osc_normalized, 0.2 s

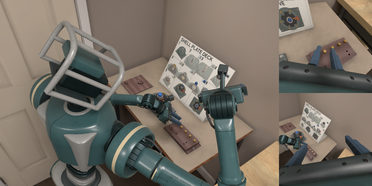R 350 -359 505, 83 25 -49, 47 -80 38, 110. L 486 -157 78, 42 -66 -62, -84 -54 0, 27. Base. Camera -273 -513 1037, 57 46 -68, 63 -78 -1

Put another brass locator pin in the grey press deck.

[0.000, 0.000, 0.000, 0.000, 0.000, 0.000, -1.00, 0.001, -0.021, -0.032, 0.000, 0.000, 0.000, 0.52, 0.000, 0.000, 0.000]
